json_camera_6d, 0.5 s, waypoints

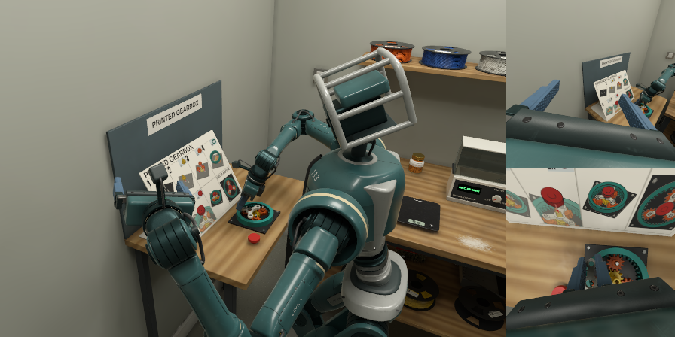R -47 133 1357, -43 76 48, 15 -46 88, 18. L -203 34 738, -39 -38 84, 89 7 45, 110. Base. Camera 1653, 3 -88 -47
{"right": {"position": [-0.047, 0.133, 1.357], "rotation": [-0.888, -0.453, -0.083, 0.152, -0.458, 0.876], "gripper": 0.018}, "left": {"position": [-0.203, 0.034, 0.738], "rotation": [0.224, -0.923, -0.312, 0.893, 0.065, 0.446], "gripper": 0.110}, "base": [0.000, 0.000, 0.000]}

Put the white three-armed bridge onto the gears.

{"right": {"position": [-0.027, 0.118, 1.401], "rotation": [-0.886, -0.456, -0.080, 0.157, -0.459, 0.875], "gripper": 0.000}, "left": {"position": [-0.203, 0.034, 0.738], "rotation": [0.223, -0.924, -0.311, 0.893, 0.065, 0.446], "gripper": 0.110}, "base": [0.000, 0.000, 0.000]}
